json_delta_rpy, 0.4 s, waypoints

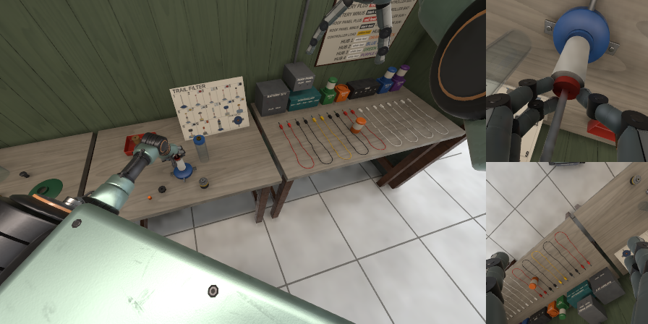R 622 -20 670, 0 0 -100, 0 100 0, 126, tips 0 -75 146, 12 74 147, -12 74 147. L 522 540 137, 40 18 -90, -73 66 -19, 19, tips 0 19 145, 12 -21 147, -12 -14 145. Base. Camera 122 29 865, 54 21 -81, 37 -93 0

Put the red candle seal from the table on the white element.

{"right": {"position": {"x": 0.4, "y": 0.1, "z": -0.1}}, "left": {"position": {"x": 0.5, "y": -0.4, "z": -0.5}, "rotation": {"roll": -0.1, "pitch": 0.0, "yaw": 0.0}, "grip": 0.19, "thumb": {"thumb_x": 0.0, "thumb_y": 3.1, "thumb_z": 0.2}, "index": {"index_x": 0.0, "index_y": -3.1, "index_z": 0.2}, "middle": {"middle_x": 0.0, "middle_y": -3.0, "middle_z": 0.0}}, "base": {"forward": 0.1, "left": 0.2, "turn_left": 0.0}}
